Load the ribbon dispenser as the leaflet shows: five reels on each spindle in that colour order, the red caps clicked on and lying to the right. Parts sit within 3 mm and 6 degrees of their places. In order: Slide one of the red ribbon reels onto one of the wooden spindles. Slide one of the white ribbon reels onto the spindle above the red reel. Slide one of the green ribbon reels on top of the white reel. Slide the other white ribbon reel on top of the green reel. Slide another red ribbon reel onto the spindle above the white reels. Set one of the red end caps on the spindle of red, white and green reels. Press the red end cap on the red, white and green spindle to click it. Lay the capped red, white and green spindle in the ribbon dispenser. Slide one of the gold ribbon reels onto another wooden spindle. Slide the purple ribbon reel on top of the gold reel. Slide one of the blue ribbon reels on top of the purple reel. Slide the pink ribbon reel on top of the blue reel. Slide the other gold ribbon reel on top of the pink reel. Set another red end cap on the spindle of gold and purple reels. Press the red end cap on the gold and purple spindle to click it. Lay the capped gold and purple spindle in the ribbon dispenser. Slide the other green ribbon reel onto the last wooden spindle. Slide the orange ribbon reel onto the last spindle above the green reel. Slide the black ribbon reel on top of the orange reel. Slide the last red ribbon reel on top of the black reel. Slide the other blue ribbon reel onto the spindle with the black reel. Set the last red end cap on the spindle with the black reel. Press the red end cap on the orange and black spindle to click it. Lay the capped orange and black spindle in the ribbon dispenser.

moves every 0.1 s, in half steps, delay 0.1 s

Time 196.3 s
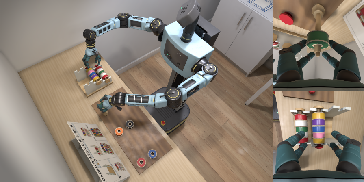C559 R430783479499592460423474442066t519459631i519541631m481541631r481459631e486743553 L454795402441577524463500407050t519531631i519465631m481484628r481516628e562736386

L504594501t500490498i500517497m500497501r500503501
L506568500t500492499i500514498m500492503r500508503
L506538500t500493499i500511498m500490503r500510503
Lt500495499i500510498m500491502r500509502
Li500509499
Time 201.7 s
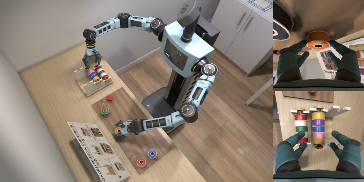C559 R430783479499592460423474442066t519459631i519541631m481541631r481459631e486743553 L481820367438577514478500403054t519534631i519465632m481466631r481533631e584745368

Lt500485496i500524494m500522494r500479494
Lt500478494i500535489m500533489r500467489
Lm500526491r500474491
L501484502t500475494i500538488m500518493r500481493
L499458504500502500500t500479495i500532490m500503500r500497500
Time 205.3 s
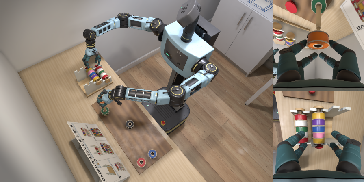C559 R430783479499592460423474442066t519459631i519541631m481541631r481459631e486743553 L454776402441577524463500407049t519531631i519466631m481490626r481510626e563726383

L504546499t500494499i500512498m500489503r500511503
L504548499i500511499
L504562501t500491499i500514498m500498500r500502500
L504578501t500487497i500520496m500506498r500494498
L504594501t500482496i500528493m500514496r500486496
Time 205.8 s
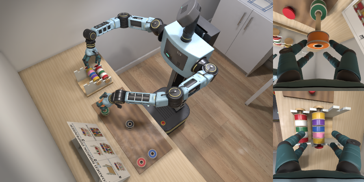C559 R430783479499592460423474442066t519459631i519541631m481541631r481459631e486743553 L454786402441577524463501407051t519533631i519466631m481478630r481522629e562731384

L504600501t500480495i500531491m500516494r500484494
L504590499t500483496i500528493m500510497r500490497
L504572501t500486497i500524494m500499500r500501500
L506544498t500489498i500519496m500491503r500509503
Lt500492499i500515497m500488504r500512504
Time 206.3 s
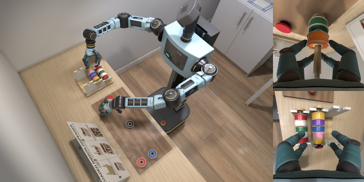C559 R430784479499592460423474442066t519459631i519541631m481541631r481459631e486743553 L454805402441577524463501407049t519531631i519466631m481492625r481508625e561742389

Lt500493499i500512498m500488504r500512504
hold
Lt500490498i500517497m500499500r500501500
L504498501t500487497i500523495m500507497r500493497
Lt500493499i500512498m500504499r500496499
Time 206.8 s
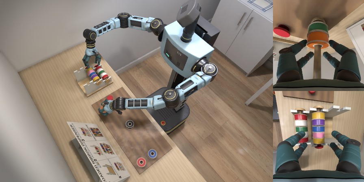C559 R430783479499592460423474442066t519459631i519541631m481541631r481459631e486743553 L454808402441577524463501407050t519532631i519465631m481479630r481521630e560744389

Lt500501500i500499500m500499501r500501501
Lt500503500i500498500m500494502r500506502
Lt500505500i500496500m500492501r500508501
Lt500510500i500490500m500481501r500519501
Lt500513500i500486500m500479501r500521501
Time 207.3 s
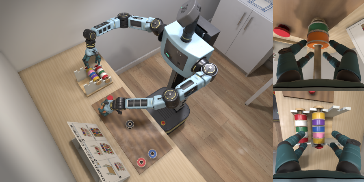C559 R430783479499592460423474442066t519459631i519541631m481541631r481459631e486743553 L454808402441577524463501407055t519535631i519463631m481479630r481521630e561744389

Lt500507500i500492500m500482501r500518501
Li500499500m500489501r500511501
Lm500494500r500506500
Lm500497500r500503500
hold
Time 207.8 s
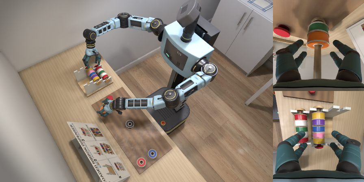C559 R430783479499592460423474442066t519459631i519541631m481541631r481459631e486743553 L454808402441577524463501407074t519544631i519455632m481457631r481543631e561744389

hold
L515494496
L537492485500498500500
L565488473498496501500e549462430
L593486462e571446414
L608488455500494500500e582444415
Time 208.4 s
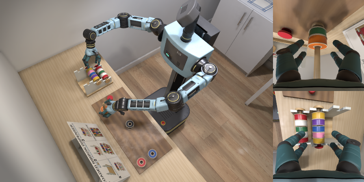C559 R430784479499592460423474442066t519459631i519541631m481541631r481459631e486743553 L460807400440577522465500406073t519544631i519455632m481456631r481543631e564741383

L612494454502492499500
L597500460502490499500
L576506468502490499500
L563512472502490499500
L562516470500490500500
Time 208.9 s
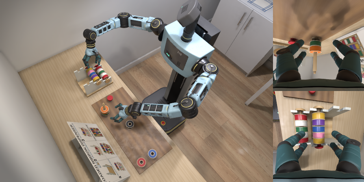C559 R430783479499592460423474442066t519459631i519541631m481541631r481459631e486743553 L479807391438577519471500404073t519544631i519455632m481456631r481543631e580730369

L573522463500490500500
L586524457500492500500
L588524459500494500500e572508469
L577520464500496500500e566514475
L556514476
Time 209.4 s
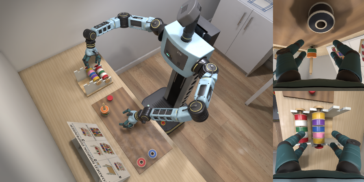C559 R430783479499592460423474442066t519459631i519541631m481541631r481459631e486743553 L494811383437576515477499403073t519544631i519455632m481456631r481543631e591728363

hold
hold
hold
L504500501
hold
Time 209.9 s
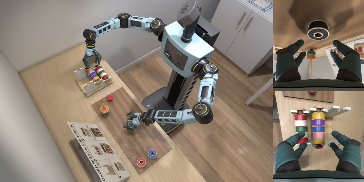C559 R430783479499592460423474442066t519459631i519541631m481541631r481459631e486743553 L499812380437577514478500403073t519544631i519455632m481456631r481543631e597730361

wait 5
L501500502
hold
hold
hold
L502516501
L502532501
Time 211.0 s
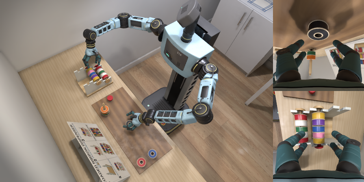C559 R430783479499592460423474442066t519459631i519541631m481541631r481459631e486743553 L499813380437577514477500403073t519544631i519455632m481456631r481543631e597730361

L502542501
L502538501e495536504
L502526501e499532502
hold
hold
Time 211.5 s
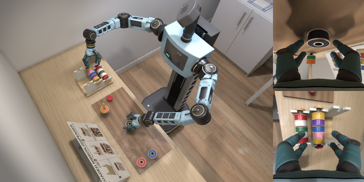C559 R430783479499592460423474442066t519459631i519541631m481541631r481459631e486743553 L498820380437577514477500403073t519544631i519455632m481456631r481543631e596735361

hold
hold
Lt500488500i500511499m500512500r500488500
hold
Lt500488500i500511500m500512500r500488500
Lt500495500i500510500m500505500r500495500
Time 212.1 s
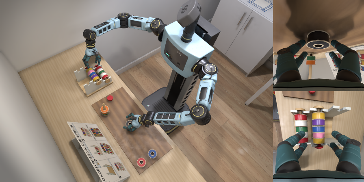C559 R430783479499592460423474442066t519459631i519541631m481541631r481459631e486743553 L498820380437577514478500403058t519536631i519462631m481463631r481537631e596736361

Lt500501500i500500501m500505500r500495500
Lt500495499i500507499m500506499r500494499
Lt500486497i500519496m500519496r500481496
Lt500478494i500532490m500529490r500471490
L501484502t500477493i500534489m500528489r500472489
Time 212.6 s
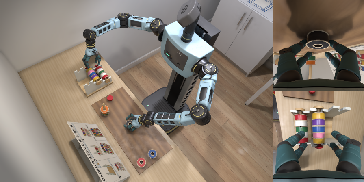C559 R430783479499592460423474442066t519459631i519541631m481541631r481459631e486743553 L498820380437577514477500403050t519532631i519465631m481478630r481522630e596736361

L495458505500502500500t500475493i500536488
L480426512500504500500t500480496i500530492m500503500r500497500
L462400521500506500500t500485498i500523495m500495503r500505503
L442388531500508500500t500489499i500518497m500491505r500509505
L428388539500510500500t500491499i500514498m500489504r500511504
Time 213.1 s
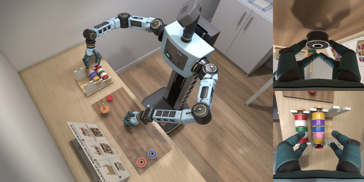C559 R430783479499592460423474442066t519459631i519541631m481541631r481459631e486743553 L494808382438577515475499403049t519531631i519466631m481492625r481508625e597732361

L426402539502510499500t500492499i500512498m500489503r500511503
L432420538t500493499i500510498m500490502r500510502
L443436533500506500500t500494500i500510499
L452446528501504502500t500491499i500515498m500501500r500499500e455480523
L446444530501506502500t500487498i500521496m500508498r500492498e450482529
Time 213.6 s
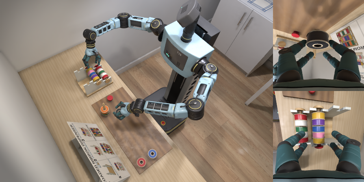C559 R430784479499592460423474442066t519459631i519541631m481541631r481459631e486743553 L481792389439577519470500404051t519532631i519464631m481479629r481521629e587726365

Re497498497 L431436534501508502500t500483496i500526494m500513496r500487496e437488536
L414426543501508502500t500484497i500525495m500510497r500490497e423492551
L404428550500508500500t500487497i500521496m500503499r500497499e412498566
L408440549t500490498i500517497m500495502r500505502
L421460543499504502500t500492499i500513498m500491503r500509503
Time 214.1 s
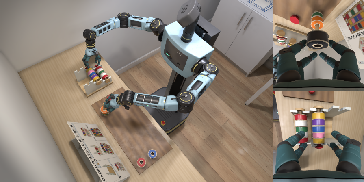C559 R430783479499592460423474442066t519459631i519541631m481541631r481459631e486743553 L464777398440577523465501406050t519531631i519465631m481489627r481511627e574723373

L444478530499502502500t500494499i500511499m500490503r500510503
L469490517t500495499i500509499m500491502r500509502
hold
Lt500492499i500514498m500500499r500500499
Lt500488498i500519497m500507498r500493498
